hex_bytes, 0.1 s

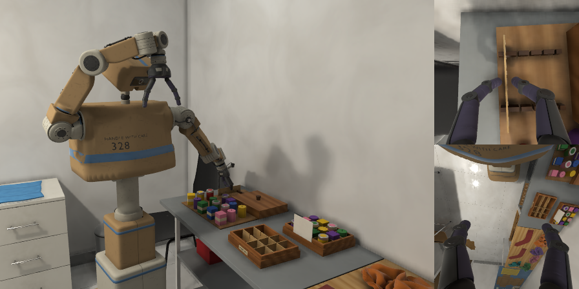R -211 132 1392, 8 99 -11, 80 0 61, 126, tips 0 -74 146, 0 74 147. L 87 733 2164, 34 91 22, 53 0 -84, 16, tips 0 17 146, 0 -16 147. Base. Camera 781, 0 21 98, 100 -1 0

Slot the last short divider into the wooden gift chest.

800800800800800800000800800800800800800800800800800800800EC58007BC7FF80084C7FF800800800
